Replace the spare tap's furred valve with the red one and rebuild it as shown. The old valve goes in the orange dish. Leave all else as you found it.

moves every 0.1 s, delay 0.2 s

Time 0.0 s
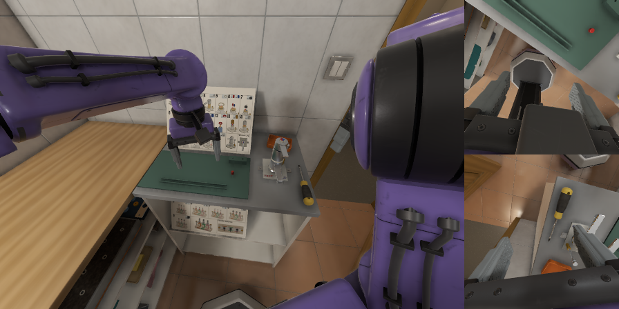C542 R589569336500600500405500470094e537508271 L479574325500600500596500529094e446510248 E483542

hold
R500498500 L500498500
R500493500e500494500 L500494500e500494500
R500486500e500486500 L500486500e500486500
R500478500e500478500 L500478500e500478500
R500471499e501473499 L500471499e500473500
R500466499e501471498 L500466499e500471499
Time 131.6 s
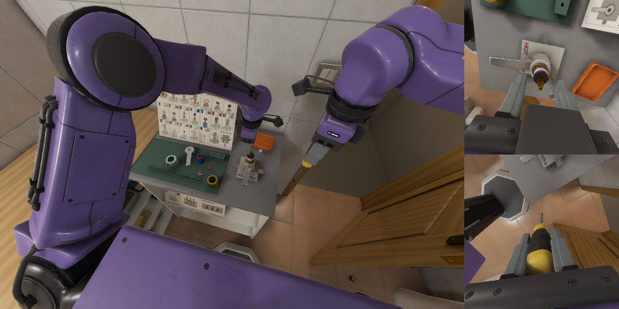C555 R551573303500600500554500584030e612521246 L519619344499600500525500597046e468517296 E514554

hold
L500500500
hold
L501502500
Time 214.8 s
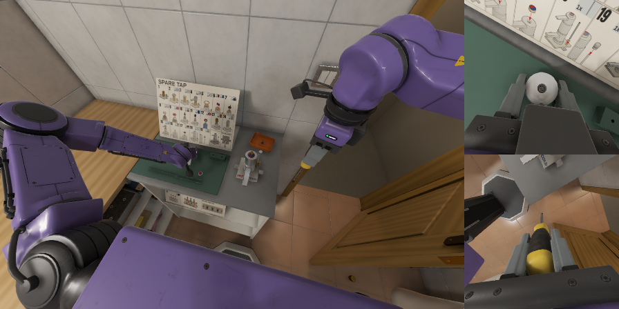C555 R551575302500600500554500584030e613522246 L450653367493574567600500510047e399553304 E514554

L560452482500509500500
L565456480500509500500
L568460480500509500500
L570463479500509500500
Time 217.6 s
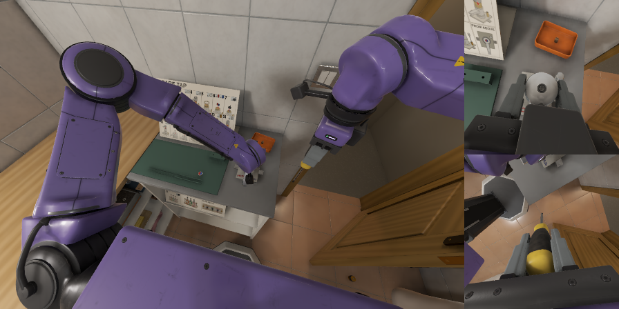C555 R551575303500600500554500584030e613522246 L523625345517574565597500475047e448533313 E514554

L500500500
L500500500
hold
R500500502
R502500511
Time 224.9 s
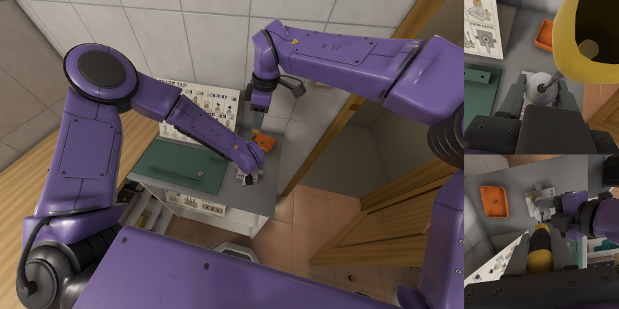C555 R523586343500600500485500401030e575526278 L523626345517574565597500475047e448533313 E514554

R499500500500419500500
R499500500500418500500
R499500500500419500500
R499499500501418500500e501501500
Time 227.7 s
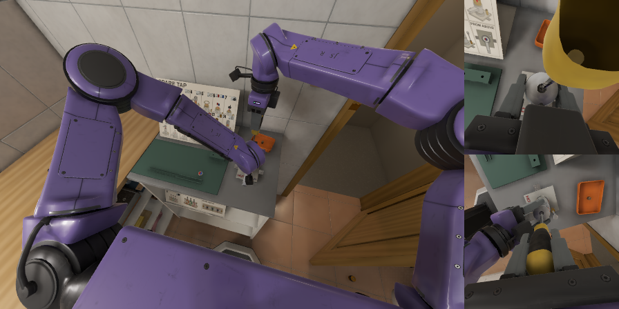C555 R522587343500600500547500588030e578530280 L523626345517574565597500475047e448533313 E514554

R500503501500583500500
R501503501500583500500
R501503501500582500500
R501503501500582500500
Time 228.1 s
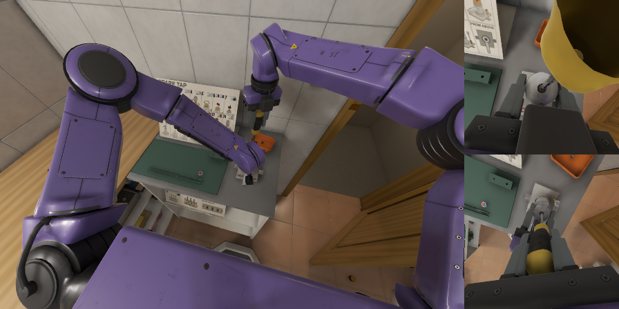C554 R522587344500600500598500519030e577529280 L523625345517574565597500475047e448533313 E514554

R501503501500583500500
R501503501500583499500
R501503501499583499500
R501503500499583499500e496494497
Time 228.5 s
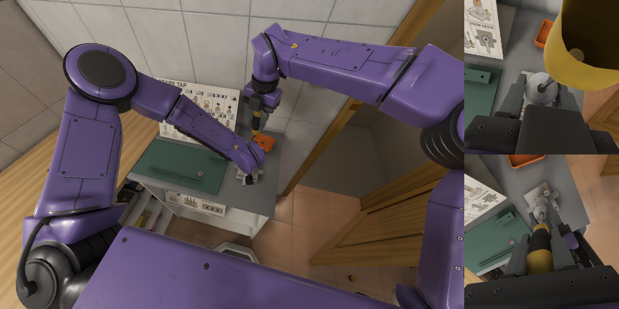C554 R523587344499600500577501436030e577528279 L523625345517574565597500475047e448533313 E514554

R501503500500583500500
R501503499500583499500
R501502499500578499500
R500499500499558499500
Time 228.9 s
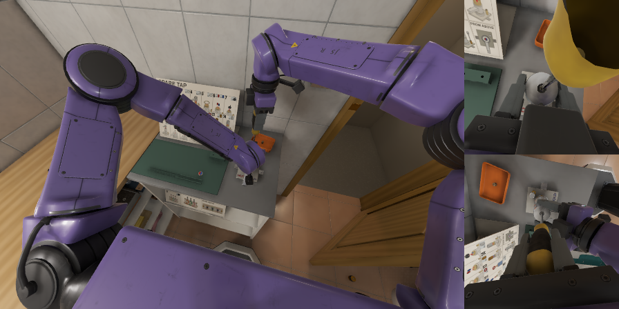C555 R523587344499600500498500400030e576527279 L523626345517574565597500475047e448533313 E514554

R501495500499530499500
R501494501500490499500
R501495500500456500500
R500497500500432500500
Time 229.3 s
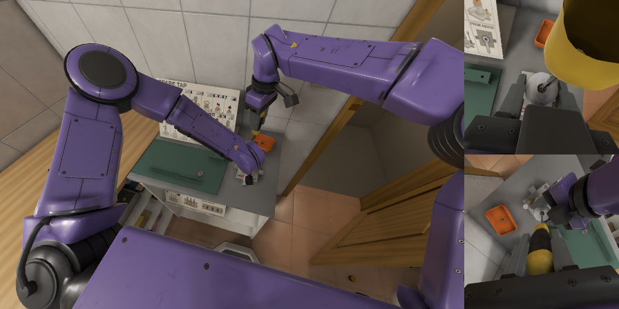C555 R523587343500600500435500424030e575525278 L523626345517574565597500475047e448533313 E514554

R500499500500422500500
R499499501501419500500
R499500501501419500500
R499500500500419500500
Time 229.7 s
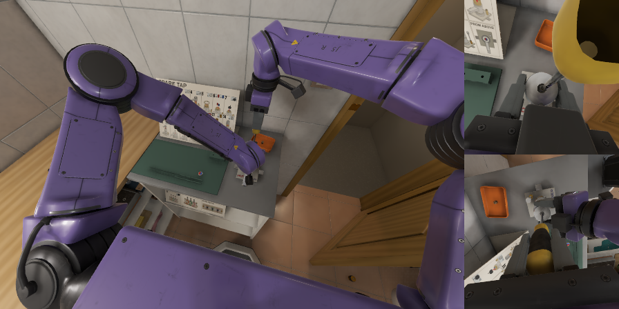C555 R523586343500600500486500401030e576526278 L523626345517574565597500475047e448533313 E514554

R499500500500419500500e500502501
R499499500500419500500
R499499500501418500500
R499499500501418500500
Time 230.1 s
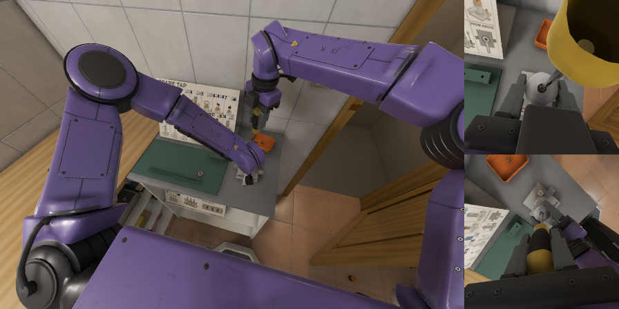C555 R523586344500600500575500434030e576528279 L523626345517574565597500475047e448533313 E514554

R499500499501418500500
R499500499500419500500
R500500499500419500500
R500500499500419500500
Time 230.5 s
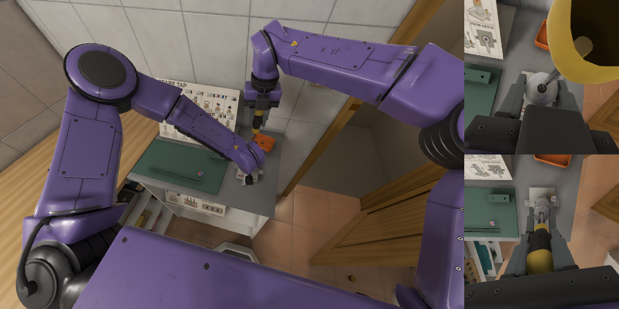C555 R522586344500600501600500506030e577528279 L523626345517574565597500475047e448533313 E514554

R500499499500418500500
R500500499500418500500
R500500499500418500500
R500500499500418500500
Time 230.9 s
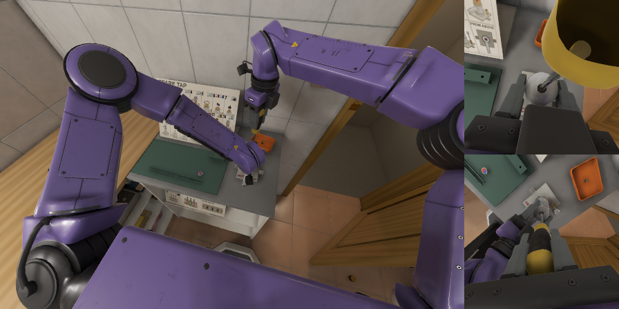C555 R522586343500600500559500581030e578530280 L523626345517574565597500475047e448533313 E514554

R501500499500419500500
R501499499500419500500
R501499499500423500500
R500499499500443500500
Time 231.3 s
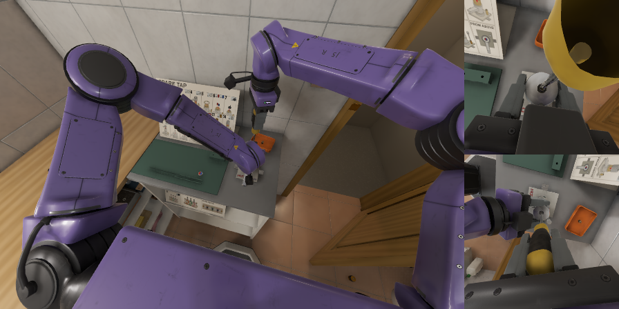C555 R522586343500600500474500596030e579530280 L523626345517574565597500475047e448533313 E514554

R500500499500467500500
R500500500
R500500500500496500500
hold
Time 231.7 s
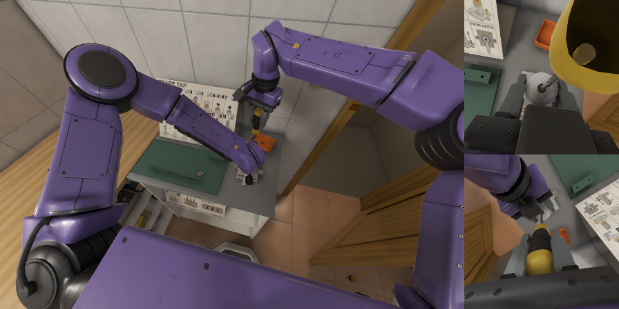C555 R523586343500600500418500558030e579531281 L523626345517574565597500475047e448533313 E514554

hold
hold
R500504500
R500507500500504500500
R500508500500524500500e499500500
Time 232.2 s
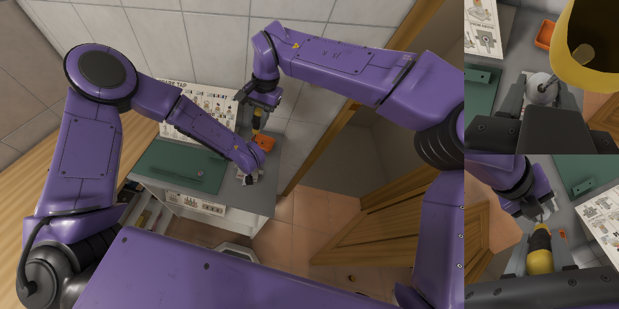C555 R523586343500600500416500555030e579531281 L523626345517574565597500475047e448533313 E514554

R500505500500548500500
R500503500500568500500
R499503500500578500500
R499503501499581500500
